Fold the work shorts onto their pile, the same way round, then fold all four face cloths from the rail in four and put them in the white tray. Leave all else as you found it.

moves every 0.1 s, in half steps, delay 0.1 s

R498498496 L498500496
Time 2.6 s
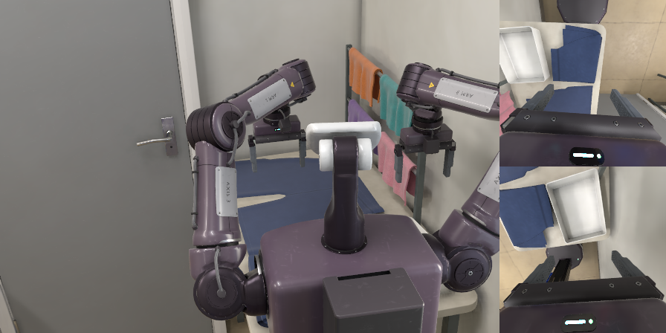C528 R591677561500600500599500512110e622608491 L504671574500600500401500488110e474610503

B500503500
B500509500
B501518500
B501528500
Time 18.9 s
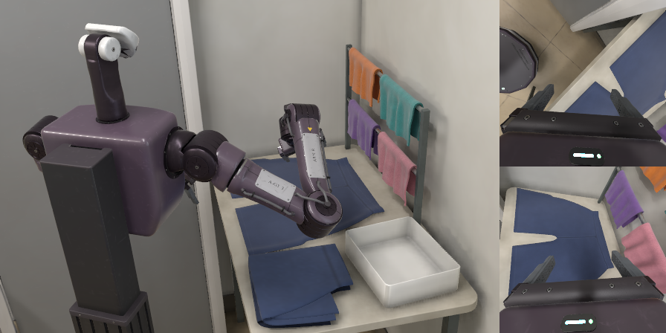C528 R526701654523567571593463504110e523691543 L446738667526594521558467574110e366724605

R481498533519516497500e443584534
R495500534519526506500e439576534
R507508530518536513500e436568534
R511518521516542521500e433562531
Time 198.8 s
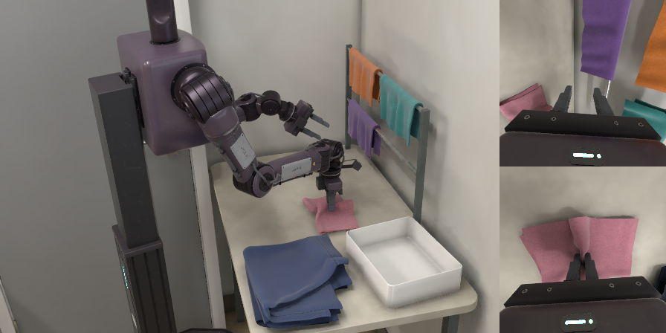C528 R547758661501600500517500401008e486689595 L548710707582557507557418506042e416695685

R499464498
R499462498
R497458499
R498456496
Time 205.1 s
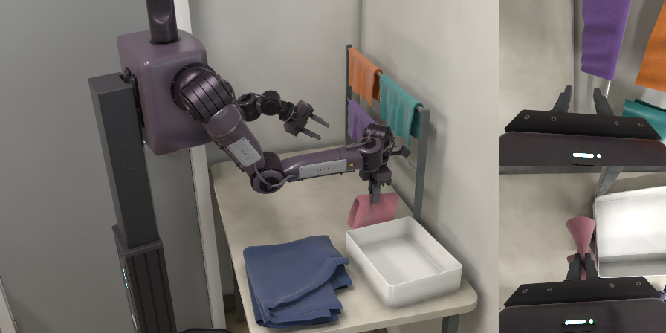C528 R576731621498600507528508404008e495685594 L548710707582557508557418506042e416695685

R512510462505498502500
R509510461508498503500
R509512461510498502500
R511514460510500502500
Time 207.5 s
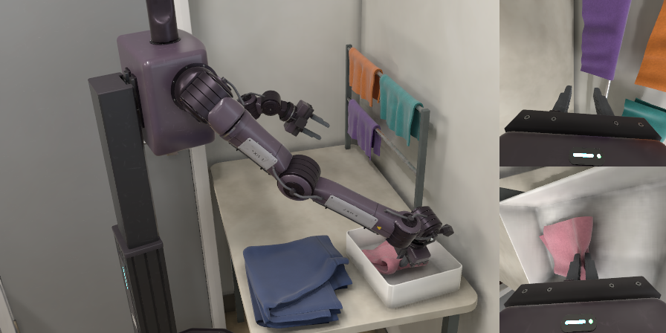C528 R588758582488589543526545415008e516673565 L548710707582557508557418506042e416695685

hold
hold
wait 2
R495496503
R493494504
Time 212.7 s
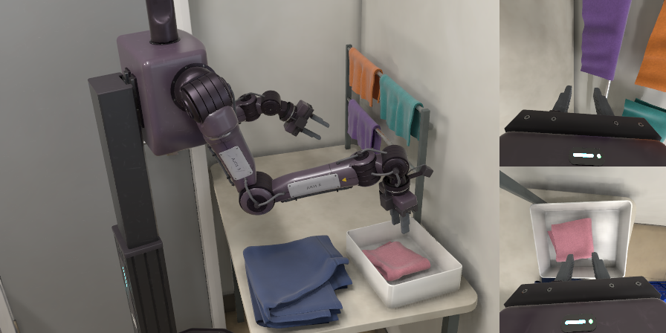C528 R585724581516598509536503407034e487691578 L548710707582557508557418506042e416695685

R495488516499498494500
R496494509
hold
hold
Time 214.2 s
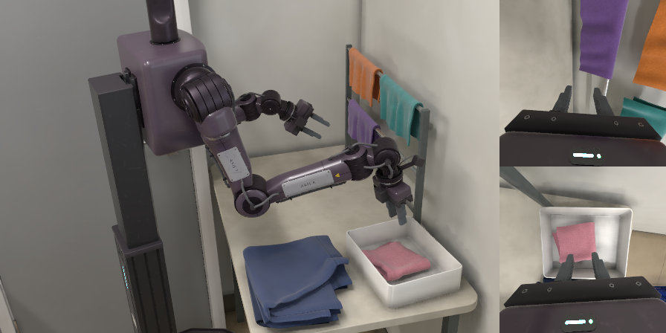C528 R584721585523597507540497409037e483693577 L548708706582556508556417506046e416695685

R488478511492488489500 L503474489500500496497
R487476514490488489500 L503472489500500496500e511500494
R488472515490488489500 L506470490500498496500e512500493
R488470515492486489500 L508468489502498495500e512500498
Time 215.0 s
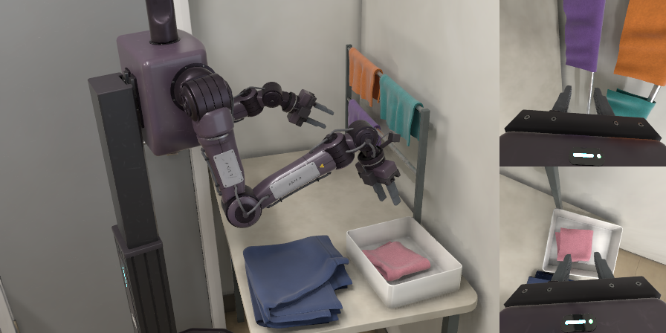C528 R579709591540592498556475421043e478694565 L552695701586550511550413506043e419695684

R490460523488482486500 L513464486500498496500
R491460525487482484500 L515464485501498493500
R493458526488482481500 L515464485501498493500
R492456527488480481500 L515464485501498493500
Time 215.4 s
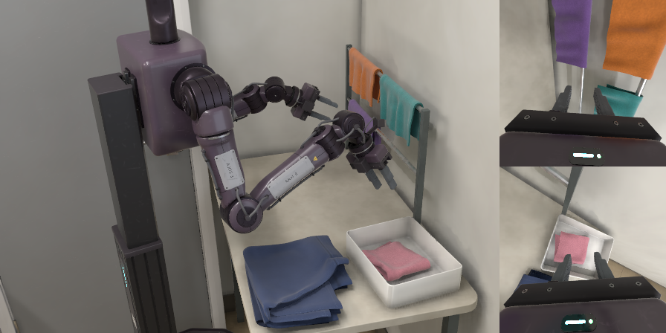C528 R578700597551586496562460432043e479692557 L555688698588546512546411506043e423695686

R492454527487480484500 L516464487501498493500
R493454529487480484500 L519466488501498493500e527496499
R494452532486480482500 L520466487501498493500
R494448532486480482500 L519466485502498495500
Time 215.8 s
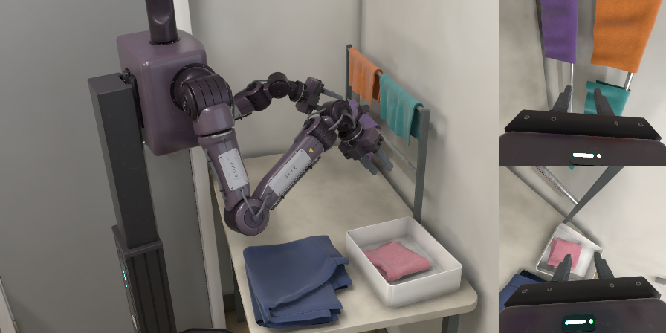C528 R576690603562578496565446447043e485688549 L560680695590542514541409507043e428694686

R498442535486482482500 L519466485502498495500
R500438538486482482500 L519468488501498493500
R503438539487480484500 L519470490501500493500
R505438540487480484500 L521470489501500493500
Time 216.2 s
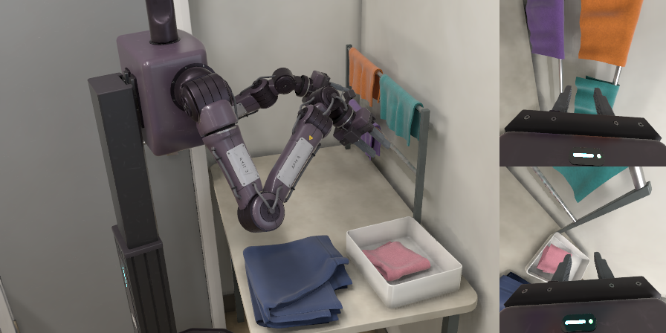C528 R577678611573569498563432463043e494683546 L565673692591537515537407506043e434692688

R508438541486480482500 L521472489
R510442540487482484500 L523474488500500496500
R511450537490482485500 L524474490502500495500
R512456536490482485500 L525476491502500495500
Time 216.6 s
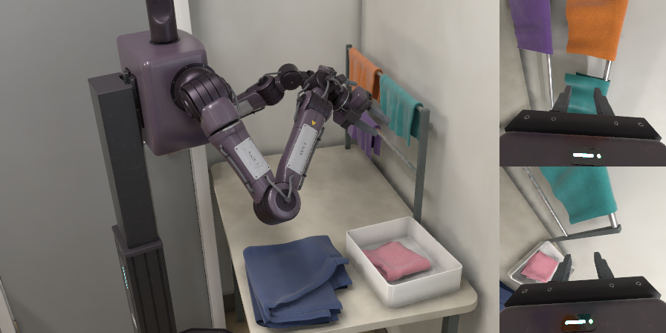C528 R579665620580559502558422479043e503679548 L571668690593534515534406506043e440690689

R513464534487484484500 L525476491501500493500
R514472531488484486500 L525478491
R517482527492486489500 L523482492500500496500e530490489
R518486526492488489500 L523482492500500496500
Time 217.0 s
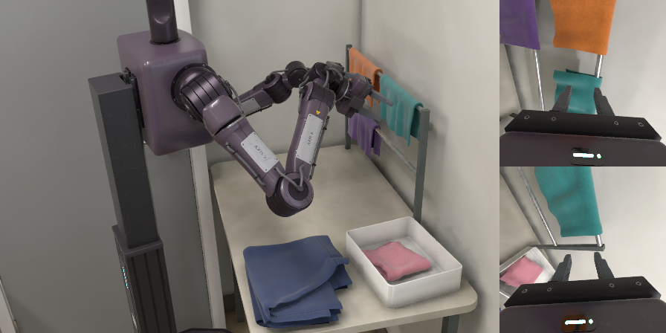C528 R583658627586551508551414493043e510674548 L577663688594530516530405505043e446688688

R522488525493490490500 L522482495500500496500
R526490525494490492500 L522482495
R528494524496490493500 L520486494501500497500
R529494521496492493500 L518488495503500496500
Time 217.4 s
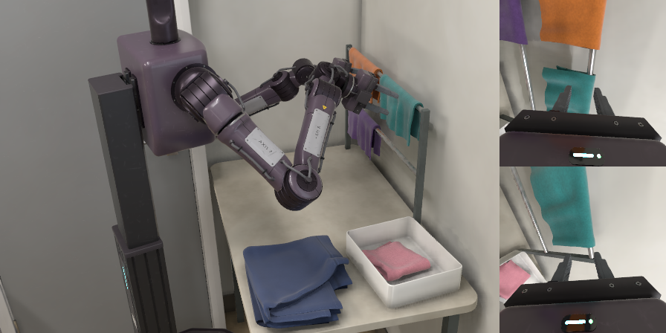C528 R589656632588545512545411502043e515669548 L583660686595528516527404505043e451686687

R528496519495494494500 L516488496
R524496516495494494500 L512490498501500497500
R512496510 L506492499
L498496501499500498500
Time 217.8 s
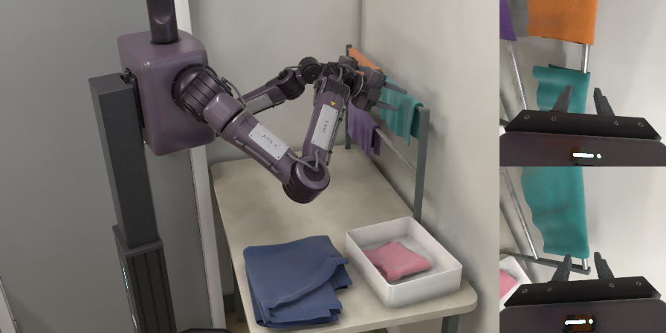C528 R596656636590542515541409507043e519664548 L587658685595526516526403504043e454684687

hold
L494498501
R496498502
hold
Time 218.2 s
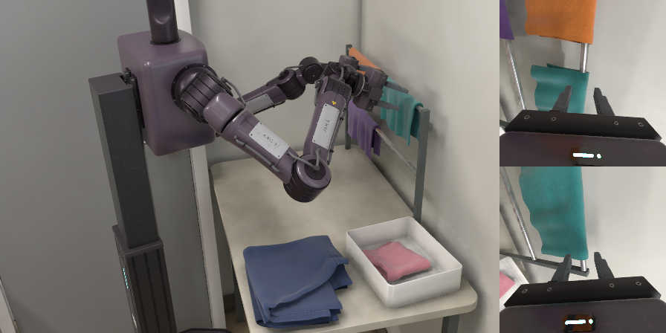C528 R595656636590542515541409507043e519665548 L587658685595525516525403504043e454684687

L497500504
L496498505
hold
hold
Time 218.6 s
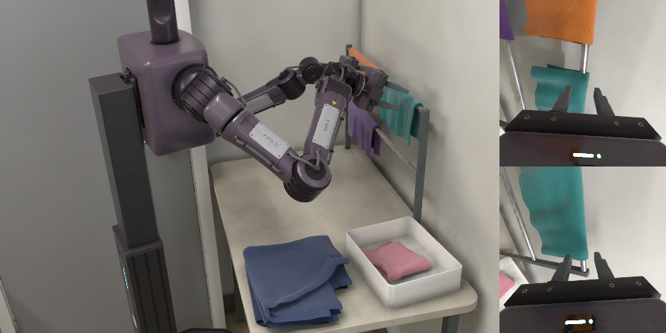C528 R596656636590542515541409507043e519665548 L587658686595525516525403504043e454684687

hold
hold
R503500501 L503500501
R508504503 L508502503
R511506503 L511502503
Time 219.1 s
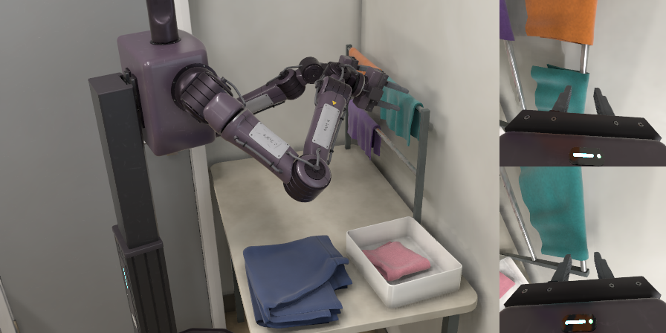C528 R596656636590542515541409507043e519664548 L588658686595525516525403504043e455684687

R514506504 L514504504
R515506503 L516504505
R515508503 L518504504
R516506505 L518504504
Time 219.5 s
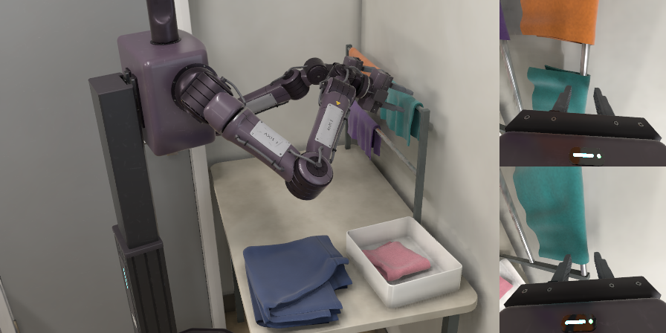C528 R600658637590542515541409507043e520663549 L592659686595525516525403504043e457682686

R516506505 L516504505
R514508504 L516504505
R513506502 L514504504
R513504502 L511502503
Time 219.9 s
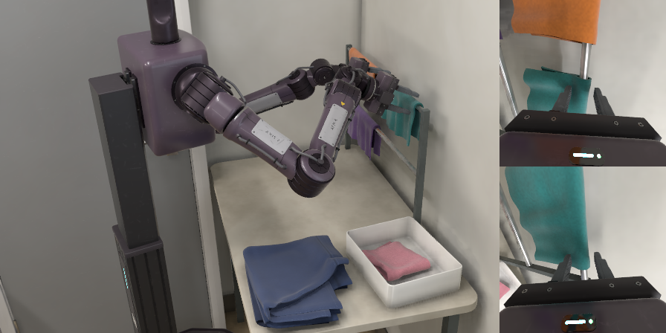C528 R604660638590542515541409507043e521661549 L596661687595525516525403504043e460680686

R508504503 L508500503
L504500503
R498498501
hold
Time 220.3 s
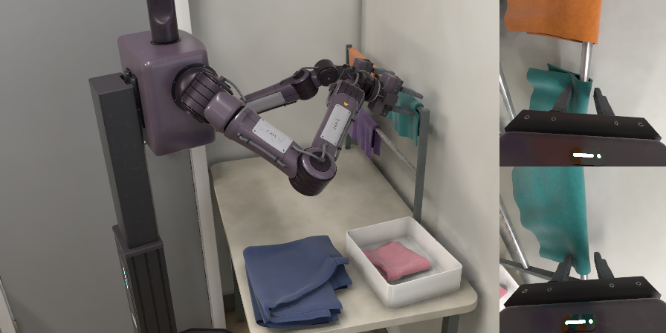C528 R607661638590542515541409507043e522661550 L599661688595526516525403504043e461679686

hold
hold
hold
R496498502
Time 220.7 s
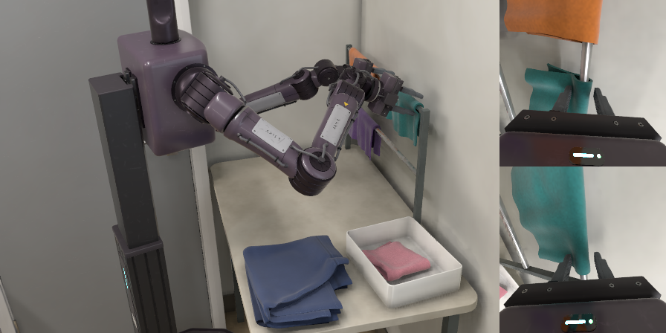C528 R607661638590542515541409507043e522661550 L599661688595525516525403504043e461679686

R495498503
hold
hold
hold
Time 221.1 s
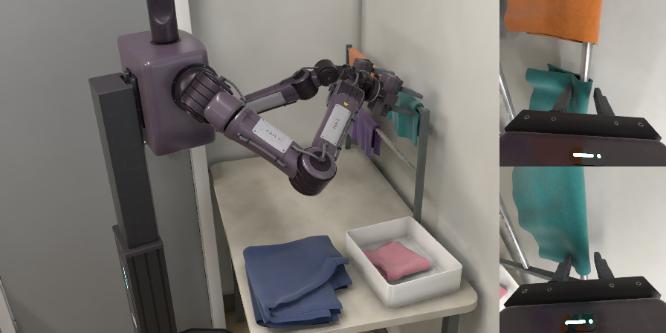C528 R606661638590542515541409507043e522661550 L599661688595525516525403504043e461679686

R496498502500500500497 L496498502500500500497
hold
hold
hold
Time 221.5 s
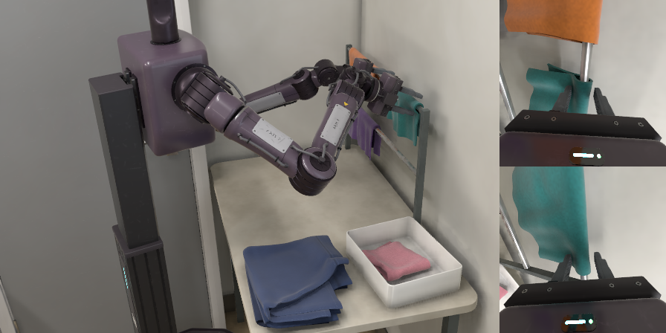C528 R606661638590542515541409507042e522661550 L599661688595526516525403504040e461679686

R497498499500500500497 L496496500500500500497
hold
R496498502500500500497 L496498500500500500497
L496498502
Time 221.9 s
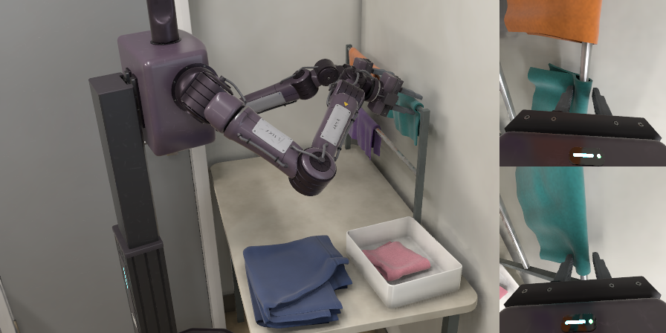C528 R607661638590542515541409507034e522661550 L599661687595526516525403504033e461679686

R496498502500500500497 L496498502499500498497
hold
R496498500499500498497 L496498502500500500497
hold
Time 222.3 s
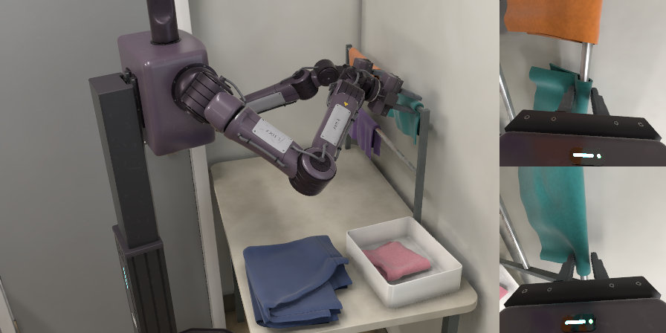C528 R607661638589542515542409507028e522661550 L599661688595525516525403505028e461679686

R497496499502500499497 L496498500500500500497
hold
R496496502500500500497 L496498502500500500497
hold
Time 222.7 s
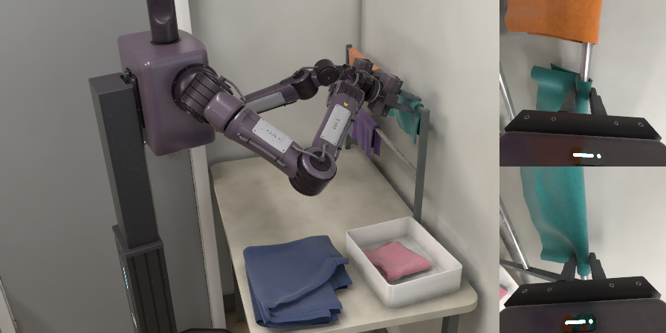C528 R606661638590542515541409507023e522661550 L598661688595526516525403504023e461679686

R496496502500500500497 L496496502500500500497
hold
R496496502500500500497
hold
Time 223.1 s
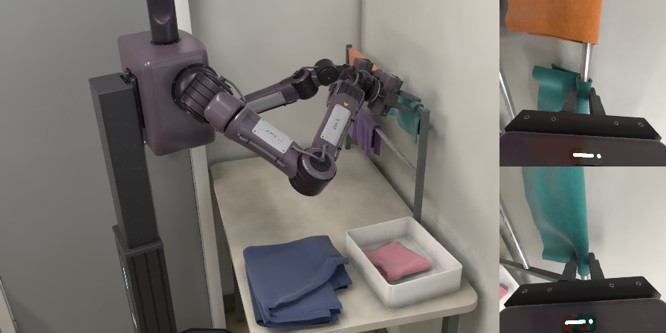C528 R606661638589542515542409507021e522661550 L598661688595526516526403504022e461679686

hold
hold
R494494501 L496496500
R491494500 L493496499
R490492498 L488494499
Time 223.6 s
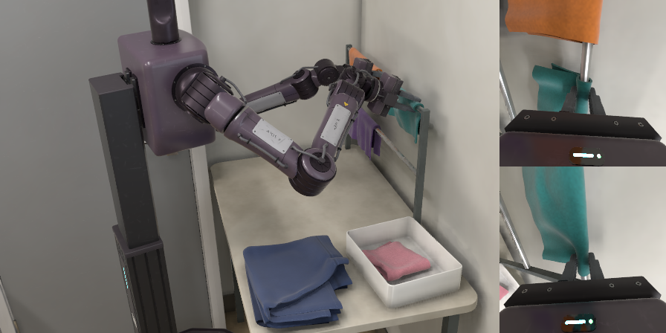C528 R606661638589542515542409507021e522662550 L598661688595526516526403504022e461679686

R488492499 L487494500
R486490499 L486494499
R484490499 L486494499
R486490499 L486494499
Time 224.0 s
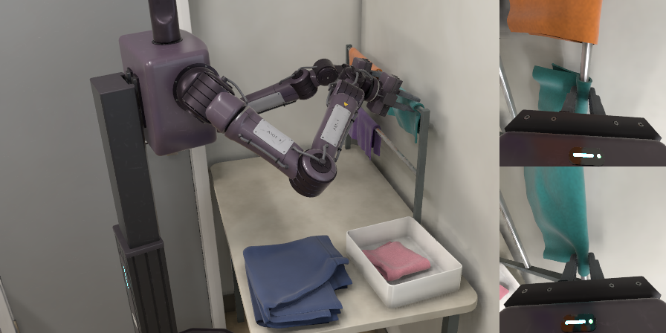C528 R605661638589542515542409507021e521662549 L597661687595526516526403504021e460680686

R486490499 L487494500499500498497
R486492499 L488494499
R486492499 L487494500
R488492499 L487494500502500499500e501500493
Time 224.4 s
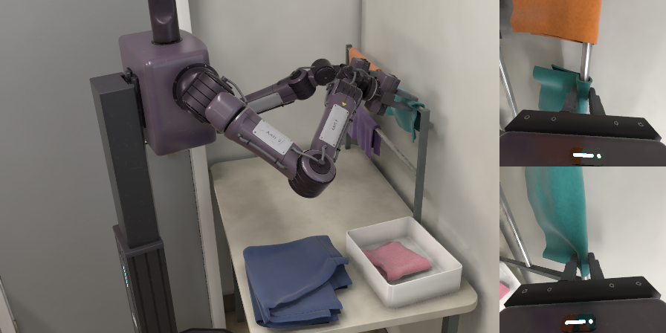C528 R603660638589542515542409507019e521662549 L596661687595526516525403505021e459681686

R493494499499500498497 L489494501
R494498501 L494496501500500500497
R496498500 L496498500
R496498500 L494498501499500498497
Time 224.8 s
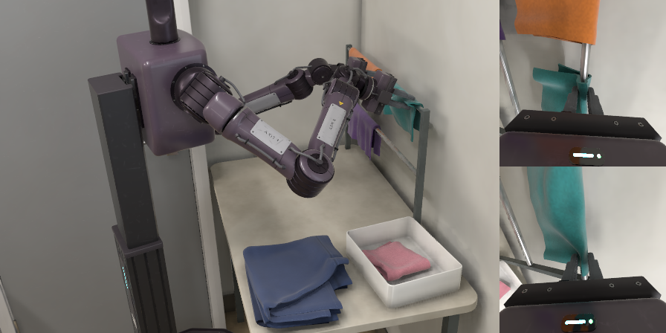C528 R602659637590542515541409507016e521662549 L594660687595526516526403504017e458681686

R491496500500500500497 L491498500
R488496499 L491496500500500500497
R490496498500500500497 L491498500
R491496500 L491498500500500500497
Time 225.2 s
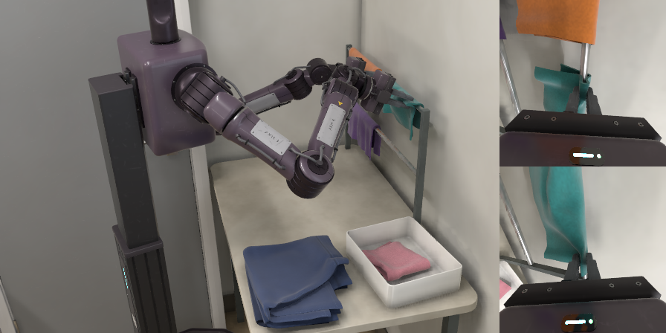C528 R601659637590542515541409507011e520662548 L593659687595526516525403504013e457682686

R491496500500500500497 L491498500
R491494500 L491498500
R491494500500500500497 L491496500
R491494500 L491496500
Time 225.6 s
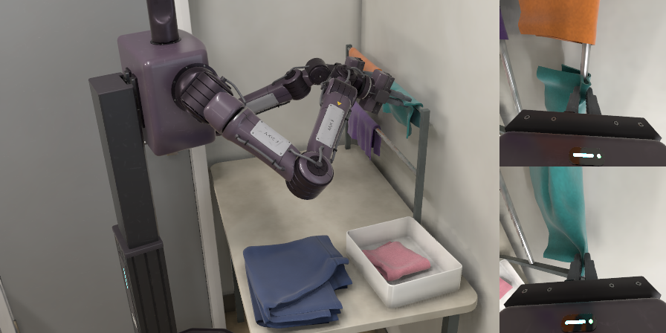C528 R600658637590542515541409507005e520663548 L592659686595526516525403504011e457682686

R491496500 L491498500
hold
hold
R496496502500500500507 L496496500
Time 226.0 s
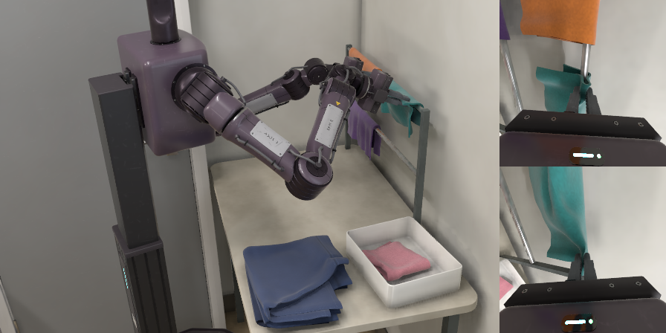C528 R599658637590542515541409507005e520663548 L591659686595526516525403504011e456683686

hold
R496498500
L496498502
hold
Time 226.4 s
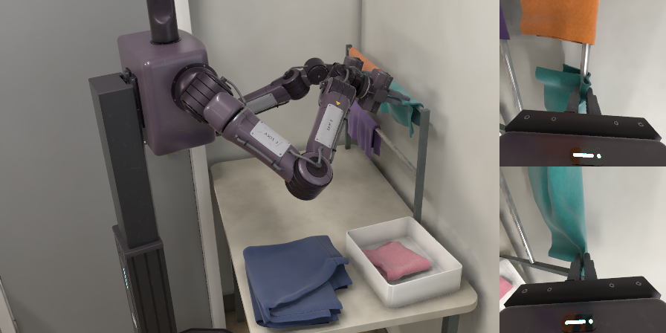C528 R599658637589542515541409507005e520663548 L591659686595526516525403504011e456683686

hold
hold
hold
hold
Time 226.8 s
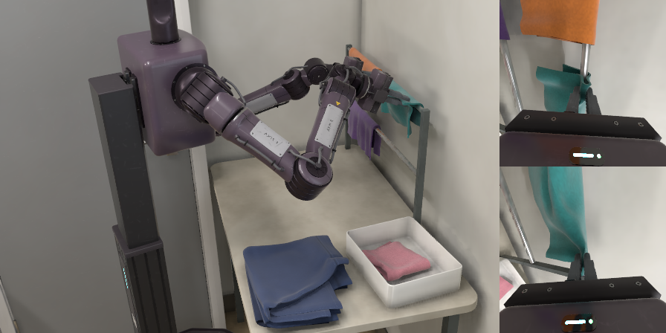C528 R599658637589542515541409507005e520663548 L591659686595526516525403504011e456683686

L496496500
hold
hold
hold
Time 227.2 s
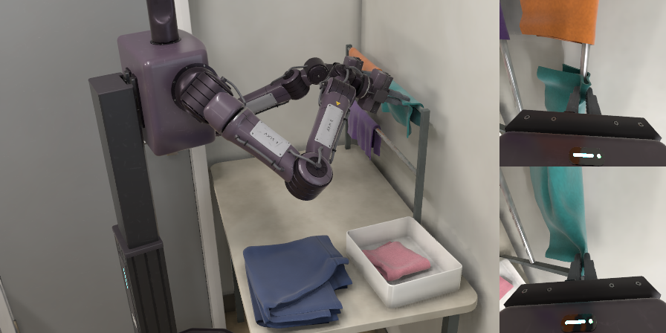C528 R599658637589542515541409507005e520663548 L591659686595526516525403504011e456683686

hold
hold
hold
hold
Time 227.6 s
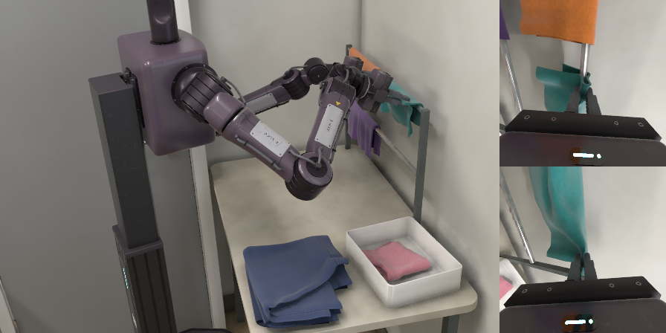C528 R599658637589542515541409507005e520663548 L591659686595526516525403504011e456683686

hold
hold
hold
hold
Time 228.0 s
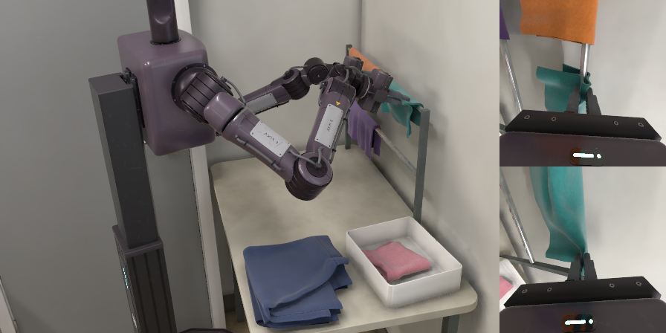C528 R599658637589542515541409507005e520663548 L591659686595526516525403504011e456683686

hold
R491496500 L489496501
R486494499 L484494499
R481494499 L481492499
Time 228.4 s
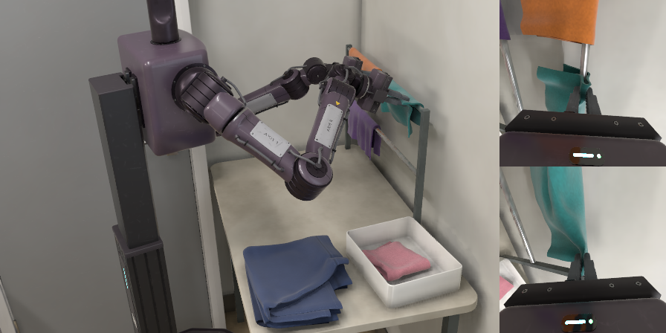C528 R598658637589542515541409507005e519664548 L589658686595526516525403505011e455683686

R478494498 L481492499
R478494498 L479494500
R480494497 L478496498
R478494498 L478494498
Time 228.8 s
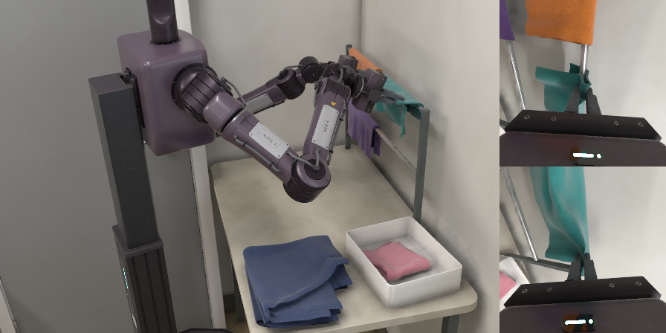C528 R594657636589542515541409507005e518665547 L586657685595526516525403505011e453685687

R478496498 L478494498
R477496499 L477494499
R477498499 L477496499
R474498498 L477496499
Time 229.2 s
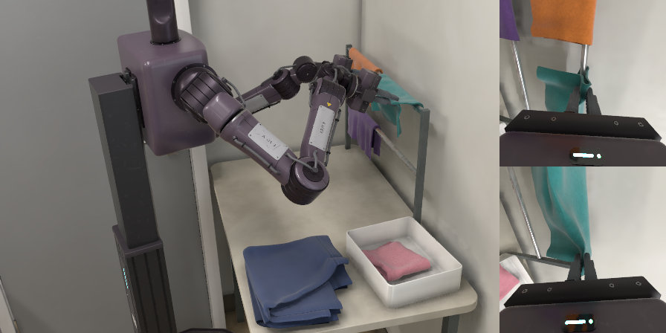C528 R590656635590542515541409507005e517665546 L581657685595526516525403504011e450686688

R474498498 L476496497
R476498497 L476498497
R476498497 L474498498
R474498498 L472500499500500504500
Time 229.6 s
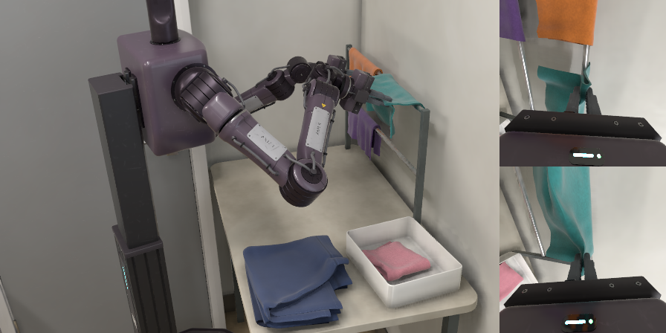C528 R585656634589542515541409507005e516665544 L577656684595526516525403504011e447687689

R472502499499500498500 L472504499499500507500
R472506499 L472504499498500510500
R471508497 L471508497498500510500e495504494
R472508499 L474510498498500510500
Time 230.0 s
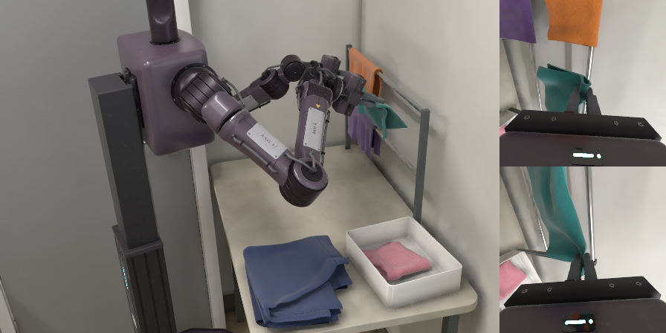C528 R579658634590541515541409507005e516663541 L571658683593532515532405505011e445688689

R475512500501500497500 L475512500498500510500
R480514501 L480516501498500510500
R488518502 L485518501498500510500
R491526505499500503500 L490524503497500508500
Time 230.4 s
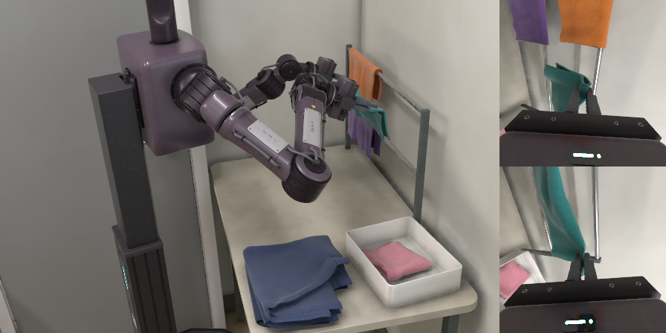C528 R575661634590540515540408506005e518657537 L567661683591540515539408506011e443689689

R494534505500500504500 L494534505498500505500
R495546507500500504500 L495546507500500504500
R493558508497500504500 L494558510500500504500
R493566513498500505500 L495568512500500504500e474510484
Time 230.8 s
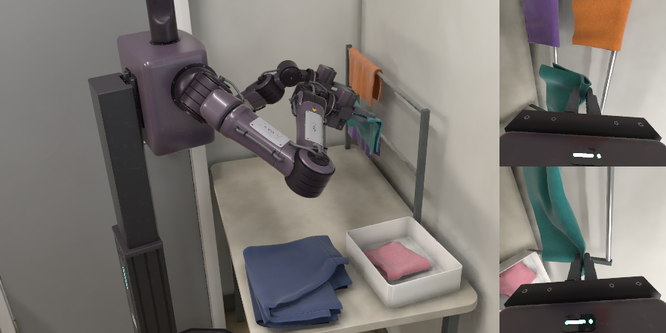C528 R575672635589543515542410507005e521652537 L567672684589543515543410507011e439691688

R493574513 L494574510498500505500e473510483
R495578512500498504500 L494576510e475510486
R496578509498498505500 L494578510499500503500e477508492
R491580509498500505500 L496576509500500504500e481506494
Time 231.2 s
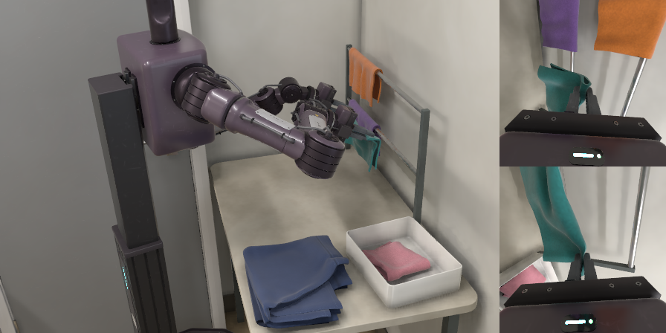C528 R575689637587546515545411508005e527644541 L566689687587547514546411508011e432693685

R493574508498500505500 L496572509500500504500
R495568507 L496566509
R494562505500500504500 L497560506499500503500
R496554505500500504500 L495552503499500503500
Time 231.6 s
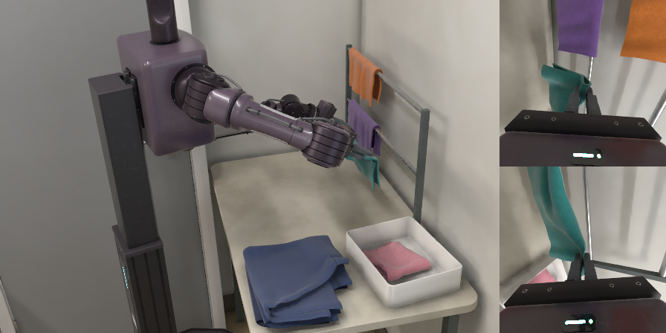C528 R574704639586549514548413508005e530642547 L566704688586549514548413508011e429694685

R495550503 L496548502499500503497
R496544502499500503500 L496544502499500503500
R497540504 L496540502499500503500
R496538500499500503500 L496536502
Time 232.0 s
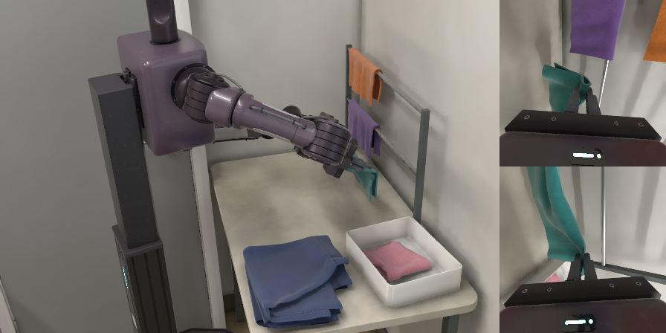C528 R574715639585551514550414508005e531644552 L566715689585551514550414509010e428694684

R496534502499498503500 L496534502e504500491
R496532502 L496532502501500502500
R497528499 L498528501
R496526500499500503500 L498524501499500503500
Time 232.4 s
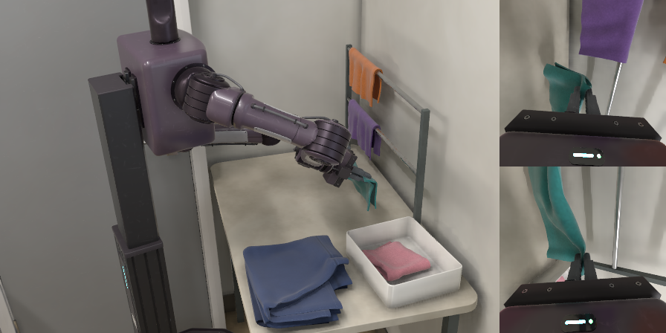C528 R574722639584552515551414509005e532645555 L566722689584552514551415508010e428694683

R498522501 L497520499
R496512502 L497512499
R496502500
hold
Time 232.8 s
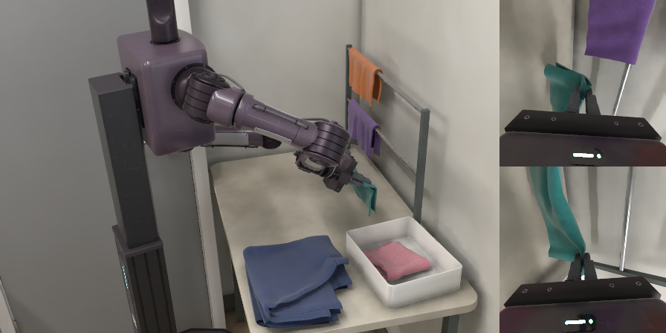C528 R574725640584553514552415509005e531647556 L566726689584553514552415509010e429694683

hold
hold
hold
R498506501 L498506501
